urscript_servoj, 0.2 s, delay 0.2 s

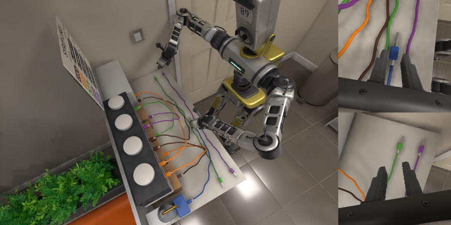R joints 128 74 -126 126 -112 96 -70, 390 -397 1047, 25 -46 -85, -88 -48 0, 27. L joints 91 38 -119 113 84 -28 -23, 384 27 890, 8 -58 -81, -99 7 -14, 23. Torso joints 445. Base. Camera 660 432 1821, -16 -50 -85, -88 47 -12
servoj([2.2279, 1.2920, -2.2029, 2.2071, -1.9507, 1.6729, -1.2147]) # right
rq_move(193) # right
servoj([1.5832, 0.6711, -2.0837, 1.9779, 1.4736, -0.4841, -0.4080]) # left
rq_move(202) # left
set_torso([0.445])
set_base([0.000, 0.000, 0.0000])

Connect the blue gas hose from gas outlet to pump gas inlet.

servoj([1.5320, 0.6251, -2.0861, 1.9280, 1.4226, -0.4596, -0.3771]) # left
set_base([0.000, 0.000, -0.0006])
